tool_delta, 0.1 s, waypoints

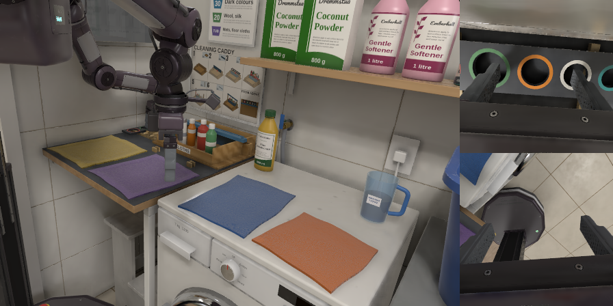R -109 277 648, 0 100 0, 19 0 -98, 110. L -325 441 1518, -18 97 14, 64 0 77, 91. Base. Camera 1321, 3 35 94, 100 -8 0

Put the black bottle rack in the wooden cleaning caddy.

R500501500500500500500 L501500505500500500500 B500500500
